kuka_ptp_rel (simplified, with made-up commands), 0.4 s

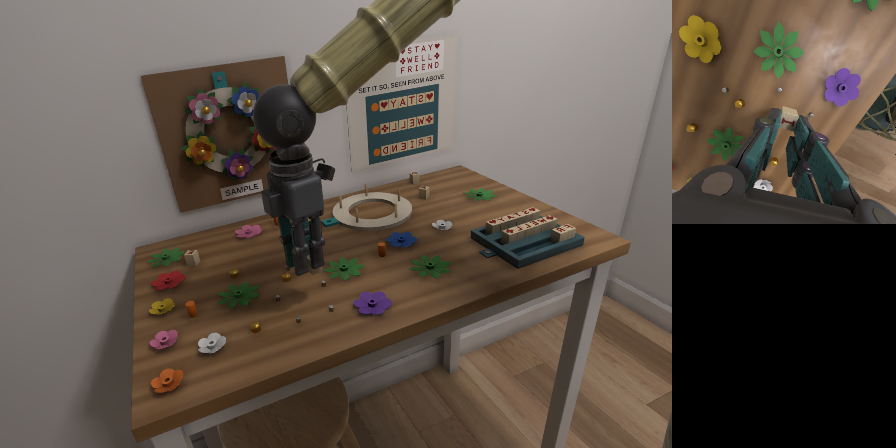R joints 123 6 54 100 -58 -58 -17, 668 149 869, 1 0 -100, -100 -1 -1, 19. Torso joints 528. Base. Camera 123 391 1235, 77 -44 -46, -53 -84 -9

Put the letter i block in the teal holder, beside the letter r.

PTP_REL {A1 4.75, A2 9.74, A3 -4.36, A4 12.34, A5 -3.30, A6 3.21, A7 2.26}
GRIP(11.2)
